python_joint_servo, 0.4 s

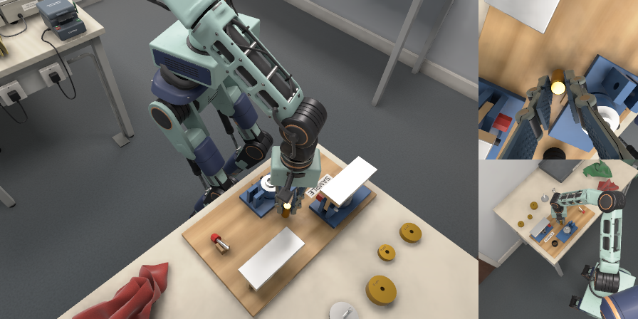R joints -105 -53 -129 102 -53 52 65, 427 -311 58, 1 -1 -100, -90 -43 -1, 19. Torso joints 363. Camera 535 -726 777, -30 53 -79, 87 50 0
arm.servo_j([-1.831, -0.932, -2.243, 1.778, -0.924, 0.901, 1.142])
arm.gripper.move(0.019)
torso.move(0.363)

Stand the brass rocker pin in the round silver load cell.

arm.servo_j([-1.810, -0.900, -2.213, 1.784, -0.897, 0.929, 1.126])
arm.gripper.move(0.000)
